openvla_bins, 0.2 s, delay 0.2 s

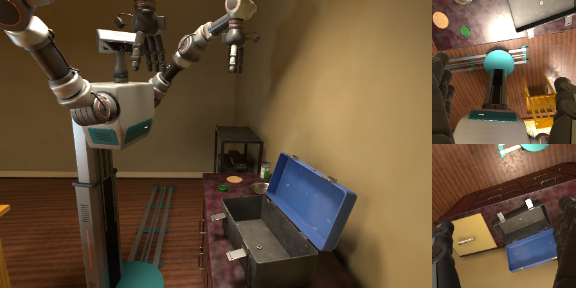R -201 -229 734, -4 96 27, 15 -26 95, 126, tips 0 -75 145, 23 74 147, 0 74 147, -23 74 147. L 72 -302 1013, -4 96 27, -15 26 -95, 126, tips 0 76 145, 23 -74 147, 0 -74 147, -23 -74 147. Base. Camera 641, 4 -96 -27

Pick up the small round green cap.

128 128 128 128 128 128 255 128 128 128 128 128 128 128 128 128 128 128 128 128 128 128 128 128 128 255 128 128 128 128 128 128 128 128 128 128 128 128 137 91 124
